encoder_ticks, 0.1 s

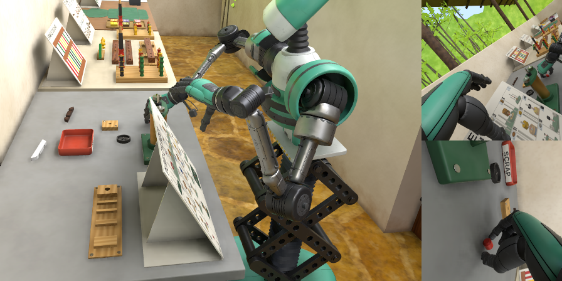R joints 94 77 -114 127 16 -60 44, 479 -330 836, 23 -55 -80, 92 39 1, 14, tips 15 26 124, 15 68 125, 6 43 74, -10 40 66, -21 39 60. L joints 29 26 25 129 92 -94 -20, 410 206 1118, 31 -52 -80, -41 69 -60, 96, tips 15 12 123, 21 -106 124, 4 -106 125, -13 -107 122, -28 -104 102. Torso joints 231. Base. Camera 578 1174 1536, -20 -86 -46, -98 19 7
3117,2929,750,3493,2228,1361,2545,14,15,26,124,15,68,125,6,43,74,-10,40,66,-21,39,60,2383,2348,2337,3515,3091,975,1815,96,15,12,123,21,-106,124,4,-106,125,-13,-107,122,-28,-104,102,231,0,0,2048

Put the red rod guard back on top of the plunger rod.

3125,2879,696,3501,2125,1261,2578,14,15,26,124,15,67,125,6,43,74,-10,40,66,-21,39,60,2385,2349,2336,3515,3092,975,1817,96,15,12,123,21,-106,124,4,-106,125,-13,-107,122,-28,-104,102,230,0,0,2048
